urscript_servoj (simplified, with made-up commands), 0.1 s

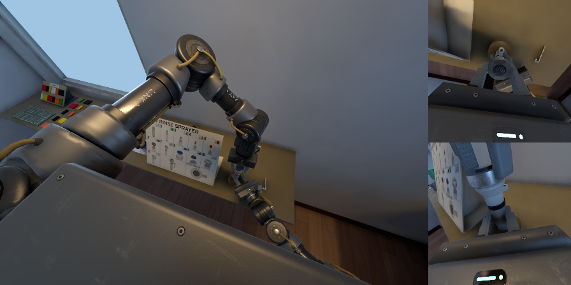R joints 6 21 -63 93 15 -1 -162, 432 17 918, 69 71 -17, 72 -70 0, 24. L joints 96 -5 -125 101 -53 -1 16, 428 14 1001, 0 -1 -100, 5 -100 1, 47. Torso joints 918. Camera 118 25 1604, 55 20 -81, 34 -94 0
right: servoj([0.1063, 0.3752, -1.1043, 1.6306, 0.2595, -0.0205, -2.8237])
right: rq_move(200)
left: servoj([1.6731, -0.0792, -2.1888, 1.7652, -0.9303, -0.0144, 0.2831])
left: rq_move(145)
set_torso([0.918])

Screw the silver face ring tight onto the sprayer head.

right: servoj([0.1068, 0.3751, -1.1042, 1.6253, 0.2585, -0.0159, -2.8200])
right: rq_move(254)
left: servoj([1.6901, -0.1038, -2.2225, 1.7630, -0.9018, -0.0040, -0.2043])
left: rq_move(159)
set_torso([0.919])
